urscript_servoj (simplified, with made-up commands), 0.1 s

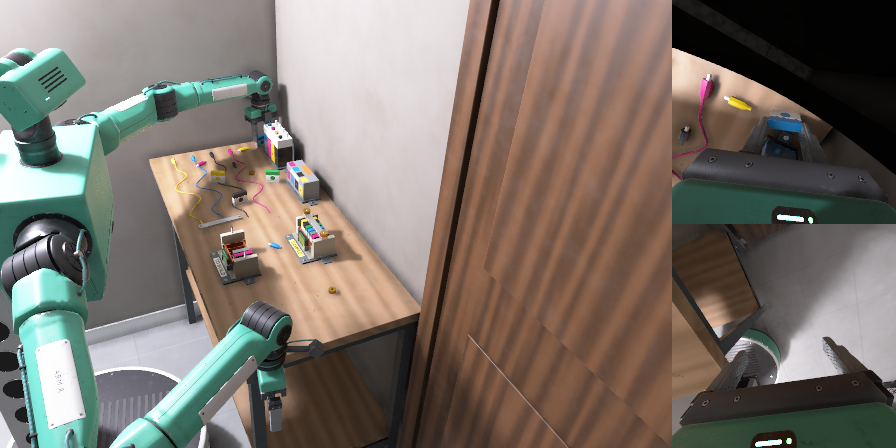R joints 26 72 -28 123 -104 98 -140, 440 -404 32, 0 0 -100, 0 -100 0, 110. L joints 77 62 -75 40 83 -88 95, 605 759 41, 0 1 -100, 89 46 0, 45. Torso joints 547. Base. Camera 353 -1123 961, 23 79 -57, 97 -26 3
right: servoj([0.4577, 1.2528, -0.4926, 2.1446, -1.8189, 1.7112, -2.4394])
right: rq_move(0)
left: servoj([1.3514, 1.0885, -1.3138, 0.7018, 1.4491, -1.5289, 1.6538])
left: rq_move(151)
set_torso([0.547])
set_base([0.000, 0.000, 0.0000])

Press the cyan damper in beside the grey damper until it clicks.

left: servoj([1.3600, 1.0939, -1.3120, 0.7153, 1.4455, -1.5388, 1.6619])
left: rq_move(174)
set_base([0.000, 0.000, -0.0004])
